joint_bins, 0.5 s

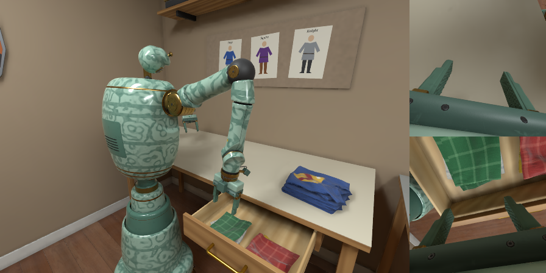R joints 4 118 -92 125 124 1 -31, 27 -507 838, -8 10 -99, -9 -99 -9, 85. L joints 65 30 -53 75 132 -116 -42, 510 136 936, -28 -51 -81, -88 48 0, 80. Torso joints 331. Base. Camera -522 -881 1320, 73 62 -29, 65 -76 -1

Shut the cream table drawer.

130 132 125 129 119 130 122 196 128 128 128 128 128 128 128 186 128 128 128 128
